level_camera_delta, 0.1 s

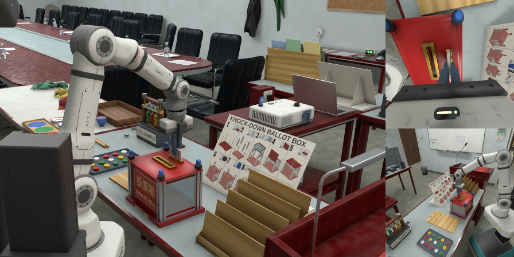R -49 548 1360, 0 100 0, 81 0 59, 5. Base. Camera 755, 1 32 95, 100 -2 0

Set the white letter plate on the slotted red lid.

R500500500500500500530 B500500500
